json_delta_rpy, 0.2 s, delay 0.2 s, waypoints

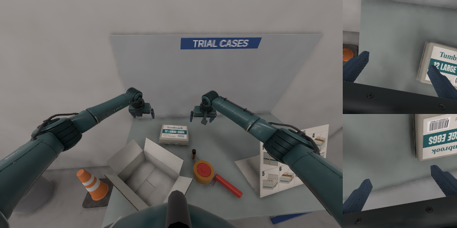R 655 -156 201, 35 1 -94, 0 100 0, 110. L 670 202 206, 37 0 -93, -2 -100 -1, 110. Base. Camera 115 4 665, 79 3 -62, 4 -100 0

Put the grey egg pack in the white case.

{"right": {"position": {"x": -0.1, "y": 0.0, "z": -44.0}, "rotation": {"roll": 0.0, "pitch": 0.1, "yaw": 0.0}}, "left": {"position": {"x": -0.1, "y": -0.2, "z": -44.1}, "rotation": {"roll": 0.0, "pitch": -0.1, "yaw": -0.2}}, "base": {"forward": 0.2, "left": 0.3, "turn_left": -0.1}}
